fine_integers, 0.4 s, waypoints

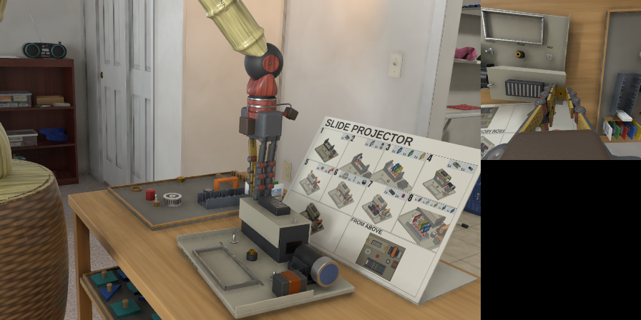R 571 -210 119, 1 0 -100, 13 99 0, 22. Base. Camera -126 -936 435, 64 73 -24, 76 -65 5
57075,-20976,11855,2001,31252,-50,2242,0,0,0

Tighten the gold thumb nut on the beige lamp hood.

57040,-20996,11890,2031,31262,-43,3741,-8,1,2
